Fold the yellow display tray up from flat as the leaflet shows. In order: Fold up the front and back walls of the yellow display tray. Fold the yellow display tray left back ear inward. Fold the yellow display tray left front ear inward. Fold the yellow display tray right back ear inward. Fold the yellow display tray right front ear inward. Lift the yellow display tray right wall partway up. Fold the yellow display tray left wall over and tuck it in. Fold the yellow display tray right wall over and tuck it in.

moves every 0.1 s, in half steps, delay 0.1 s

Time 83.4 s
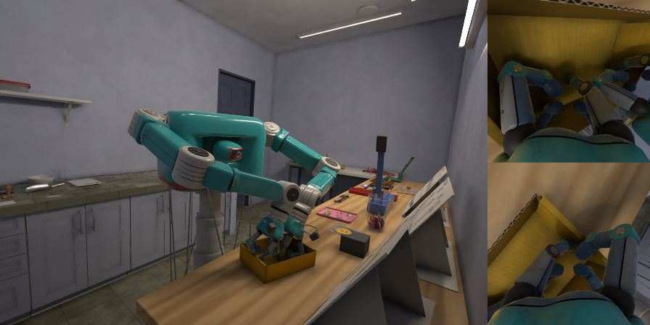C507 R516593408463590477448500585005t500501622i520500591m500519591r480500591e469524401 L535598423456586473484463408009t500503625i519500591m500480591r481500591e596536498

Rt500496502 Lt500496498
Lt500497498
R493500496 Lt500496498
R493496496t500496503 Lt500495498
R491494494 Lt500494497
R490494491t500497502
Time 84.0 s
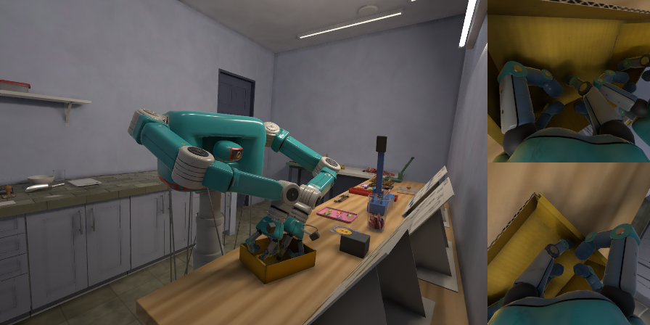C507 R515592408463590477448500585006t500500624i520500591m500519591r480500591e469524401 L535598423456586473484463408009t500502625i519500591m500480591r481500591e596536498

R490496489
R488498489 Lt500494496
R490498491 Lt500493496
hold
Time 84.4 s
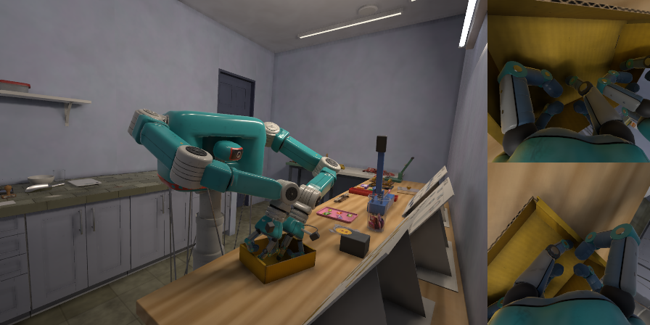C507 R515592408463590477448500585006t500500624i520500591m500519591r480500591e468524400 L535598423456585473484463409009t500502624i519500591m500480591r481500591e596536498

Rt500497501 Lt500492496
Lt500492495
hold
Lt500491495
